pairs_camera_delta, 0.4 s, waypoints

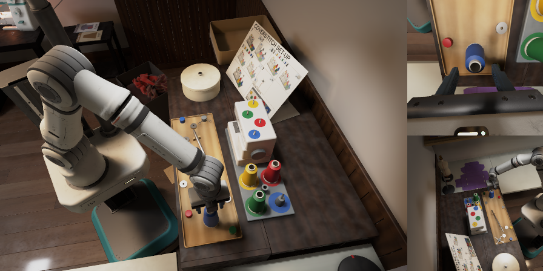R 20 226 780, 5 60 80, 97 -21 9, 60. Base. Camera 1762, -5 -60 -80

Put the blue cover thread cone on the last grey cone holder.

position x=+3 y=+30 z=+40 rotation rx=+0.0 ry=-0.1 rz=+0.0 | base forward=+0 left=+0 turn_left=+0.0
